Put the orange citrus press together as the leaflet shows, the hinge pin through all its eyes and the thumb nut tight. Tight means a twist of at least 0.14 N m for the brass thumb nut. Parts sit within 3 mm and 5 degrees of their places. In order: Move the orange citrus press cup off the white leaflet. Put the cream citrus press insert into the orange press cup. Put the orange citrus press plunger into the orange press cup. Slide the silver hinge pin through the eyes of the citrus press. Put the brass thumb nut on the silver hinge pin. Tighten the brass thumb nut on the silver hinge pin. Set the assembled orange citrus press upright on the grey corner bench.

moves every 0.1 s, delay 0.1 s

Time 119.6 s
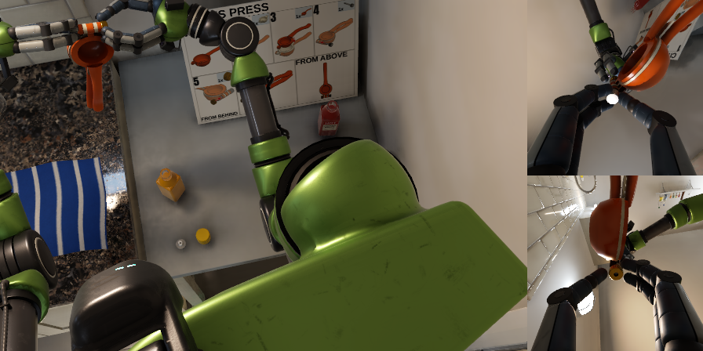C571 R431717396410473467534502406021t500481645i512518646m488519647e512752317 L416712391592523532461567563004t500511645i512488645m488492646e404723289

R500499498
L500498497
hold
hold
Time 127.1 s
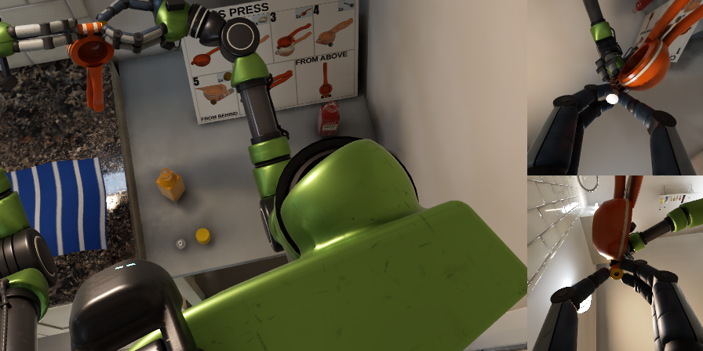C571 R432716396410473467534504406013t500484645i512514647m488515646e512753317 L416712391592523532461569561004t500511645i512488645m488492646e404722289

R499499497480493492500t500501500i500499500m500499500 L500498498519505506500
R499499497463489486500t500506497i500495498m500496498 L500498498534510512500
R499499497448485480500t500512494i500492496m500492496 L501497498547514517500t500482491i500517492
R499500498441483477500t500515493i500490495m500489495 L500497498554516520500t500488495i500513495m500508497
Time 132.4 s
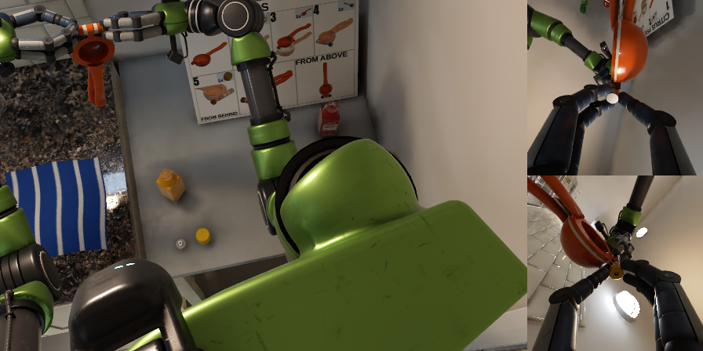C571 R431716396410473465544446428017t500483645i512516646m488518646e511750324 L416712391592524530465521591004t500511645i512487646m488493646e404728284

R501499500552517520500 L499499498453485483500
R500500501535512513500t500499500 L499499498467489488500
R500500500517507507500
Rt500498501i500501501
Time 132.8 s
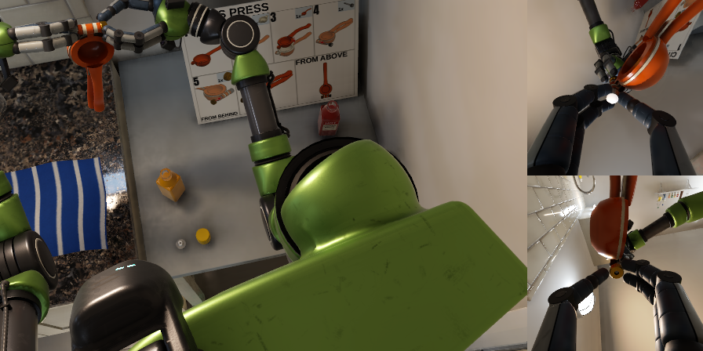C571 R432716396410473466535502406018t500482645i512517646m488518647e512752318 L416712391592523533461567563004t500511645i512487645m488493646e404723289

hold
L501498498
Ri500501500
hold
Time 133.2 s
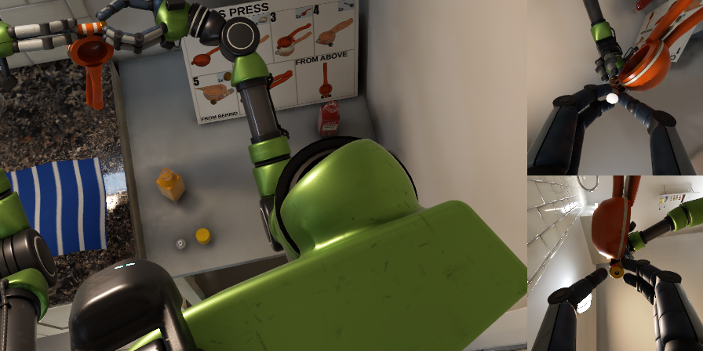C571 R432716396410473466534504406020t500481646i512518647m488518647e512752317 L416712391592523533461569561004t500511645i512487645m488493646e404722289

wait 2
R499499497t500504500i500497500m500497500
R499499496500499499500t500505500i500495500m500495500
Rt500505500 L500498497501501500500
R499499497497498498500t500505500i500495500m500495500 L500498497504501501500
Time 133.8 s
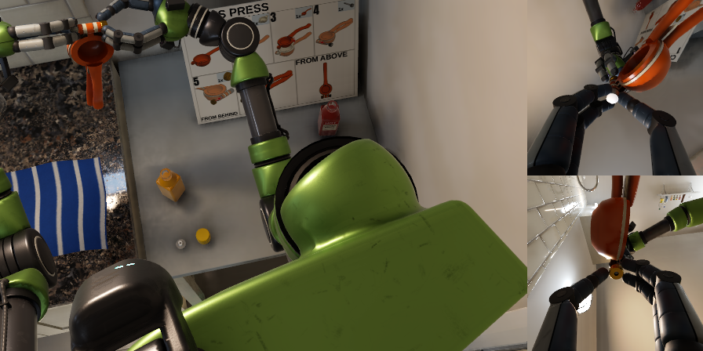C571 R431716396410473466534504406016t500483646i512517647m488516647e512753317 L416712391592523533461569561004t500511645i512487645m488493646e404722289

R498499497482494493500t500500499i500495500m500499500 L500498498517505506500
R498499497465489487500i500498500 L500498498532510512500
R498498497449485481500t500507497i500496498m500495498 L501498498546514517500
R499499498441483477500t500513495i500494497m500491496 L500497498554516519500t500485493i500517493m500508496
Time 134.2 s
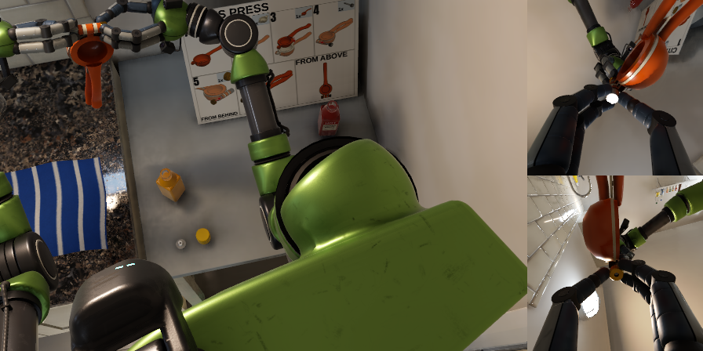C571 R431716395410473465540484410012t500484645i512512647m488514647e512752319 L416712391592524531461554574004t500511645i512487645m488493646e404724288

R499499499450486480500t500516494i500493496m500488495 L500498499546512516500i500517492
R499499499470492487500t500512495i500493497m500490496 L499499499528507509500t500483492i500518492m500509496
L499499499511502504500
Rt500511496m500490496
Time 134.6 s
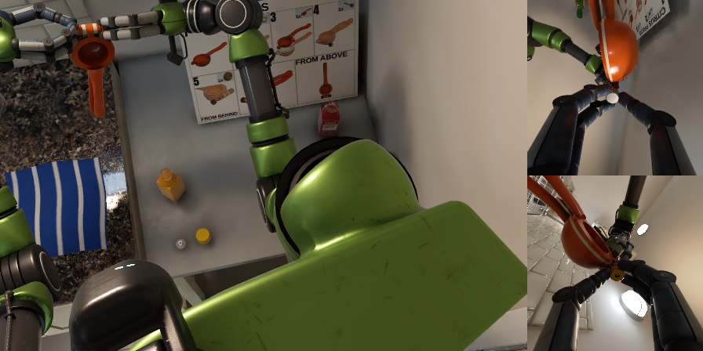C571 R431717395410473466543429443009t500487645i512512646m488513646e510749326 L416711391592525530469501595004t500511645i512487646m488494646e404728284

Lt500482491i500521490
Lm500508496
Ri500492497
R500499498t500505498i500496499m500495499 L500499498
